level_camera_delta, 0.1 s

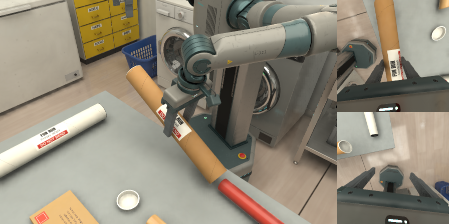R -162 315 984, 0 100 0, -45 0 89, 128. L 25 526 589, -16 97 18, -75 0 -66, 59. Camera 636, 0 63 78, 100 0 0

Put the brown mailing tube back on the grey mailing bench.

R500500500500500500500 L495488503493501494490
